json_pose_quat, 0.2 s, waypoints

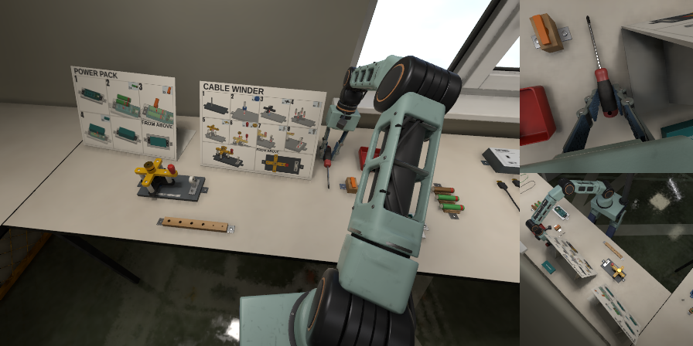R 592 -173 826, -15 13 -98, 18 98 10, 31. Base. Camera -3 130 1427, 65 -4 -76, -6 -100 0
{"arm": {"position": [0.592, -0.173, 0.826], "rotation": [0.080, -0.086, -0.991, -0.060], "gripper": 0.031}, "base": [0.000, 0.000, 0.000]}

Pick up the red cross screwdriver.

{"arm": {"position": [0.592, -0.172, 0.824], "rotation": [0.082, -0.086, -0.991, -0.062], "gripper": 0.002}}
